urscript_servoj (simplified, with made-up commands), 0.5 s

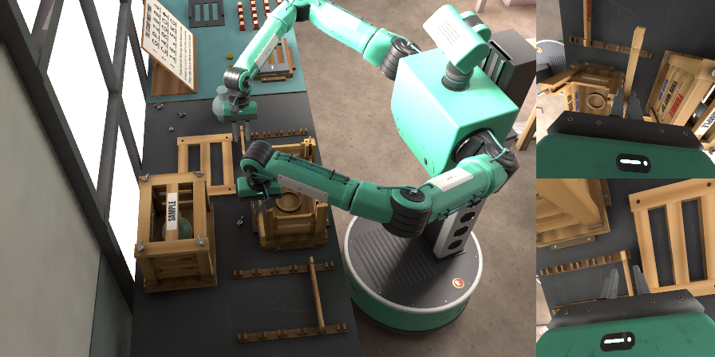R joints 111 56 -120 97 -66 61 -41, 620 -304 96, 9 33 -94, 96 -29 0, 28. L joints 111 20 -103 69 110 -92 -58, 702 108 245, 1 0 -100, 96 -26 1, 8. Torso joints 543. Base. Camera 980 956 1472, -21 -60 -77, -93 36 -2
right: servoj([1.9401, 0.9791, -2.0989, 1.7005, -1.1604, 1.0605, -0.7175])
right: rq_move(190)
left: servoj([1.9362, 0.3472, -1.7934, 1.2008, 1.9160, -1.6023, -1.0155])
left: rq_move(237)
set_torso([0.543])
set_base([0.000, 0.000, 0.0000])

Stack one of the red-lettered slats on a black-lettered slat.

right: servoj([1.9249, 0.9768, -2.0966, 1.6956, -1.1585, 1.0580, -0.7480])
left: servoj([1.9673, 0.1880, -1.7611, 1.2350, 1.9686, -1.5892, -0.8232])
left: rq_move(255)
set_base([0.000, 0.000, 0.0003])
